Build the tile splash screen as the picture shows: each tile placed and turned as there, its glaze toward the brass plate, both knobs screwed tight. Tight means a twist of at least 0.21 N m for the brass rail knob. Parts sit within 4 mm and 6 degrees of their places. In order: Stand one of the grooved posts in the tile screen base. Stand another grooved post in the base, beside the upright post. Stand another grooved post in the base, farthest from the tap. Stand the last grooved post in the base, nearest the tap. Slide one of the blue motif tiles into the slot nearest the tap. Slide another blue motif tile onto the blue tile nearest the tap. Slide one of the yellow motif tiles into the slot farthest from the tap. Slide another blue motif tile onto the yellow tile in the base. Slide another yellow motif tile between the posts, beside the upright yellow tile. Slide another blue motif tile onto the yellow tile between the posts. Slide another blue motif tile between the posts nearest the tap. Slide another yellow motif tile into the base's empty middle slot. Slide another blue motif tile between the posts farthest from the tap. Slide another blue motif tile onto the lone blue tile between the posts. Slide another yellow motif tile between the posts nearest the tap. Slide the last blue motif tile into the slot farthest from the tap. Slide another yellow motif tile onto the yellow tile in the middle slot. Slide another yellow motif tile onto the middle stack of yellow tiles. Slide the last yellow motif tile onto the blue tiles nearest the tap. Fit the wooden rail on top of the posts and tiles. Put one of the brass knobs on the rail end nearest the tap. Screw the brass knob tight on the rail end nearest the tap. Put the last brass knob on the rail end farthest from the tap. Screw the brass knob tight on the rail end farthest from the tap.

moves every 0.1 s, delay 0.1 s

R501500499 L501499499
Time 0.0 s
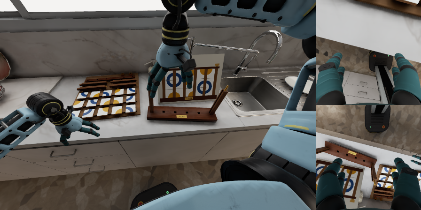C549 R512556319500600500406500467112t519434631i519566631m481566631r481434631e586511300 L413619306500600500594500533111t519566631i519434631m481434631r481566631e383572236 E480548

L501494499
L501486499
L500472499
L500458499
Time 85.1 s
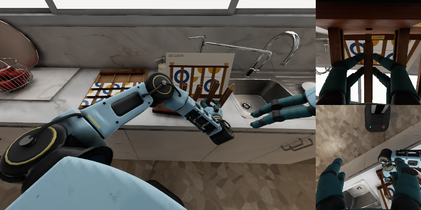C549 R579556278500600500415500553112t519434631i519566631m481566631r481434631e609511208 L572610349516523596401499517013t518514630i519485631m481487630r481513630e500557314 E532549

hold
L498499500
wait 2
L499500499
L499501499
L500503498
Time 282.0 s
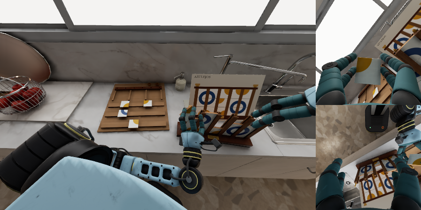C549 R579556278500600500415500553112t519434631i519566631m481566631r481434631e609511209 L542588311523480595560580503051t518534631i519467631m481465631r481536631e458620277 E532549

L589503479507524522500m500517497e544491507
L590500487506523520500e547487510
L590496495505522519500r500481497e549482513
L583493504504520516500m500518497e548475523
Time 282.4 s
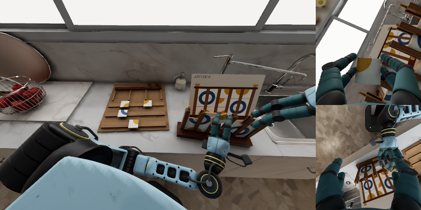C549 R579556278500600500415500553112t519434631i519566631m481566631r481434631e609511209 L570589304550481585539592498051t518534631i519466631m481465631r481536631e471617278 E532549

L573492512503518514500e542472527
L556495519503515512500r500480496e530476527
L540499523502512510500e518482523
L523504524m500519496r500479496
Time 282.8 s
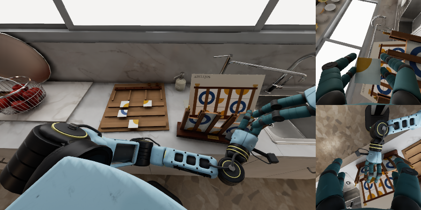C549 R579556278500600500415500553112t519434631i519566631m481566631r481434631e609511209 L595587306567486573524597497051t518534631i519466631m481465631r481536631e485610285 E532549

L512507523
L504507517
L501506511500501501500m500520496r500478496
hold
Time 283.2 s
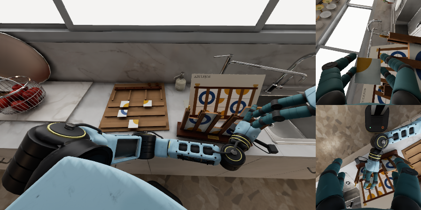C549 R579556278500600500415500553112t519434631i519566631m481566631r481434631e609511208 L602589312572489568518598497051t518534631i519466631m481465631r481536631e488607289 E532549

hold
Lr500477495
Lm500521496
L498499499
Lr500476495
L498501499m500522495
L497502499
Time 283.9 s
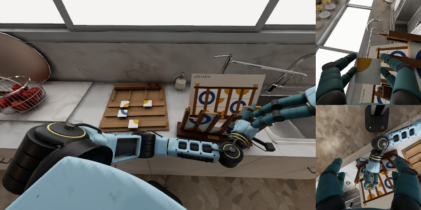C549 R579556278500600500415500553112t519434631i519566631m481566631r481434631e609511209 L602589314572489568518598497051t518534631i519466631m481465631r481536631e487606290 E532549

L497504499r500475495
L497504500
L497505500m500523495r500475494
L496505500r500474494
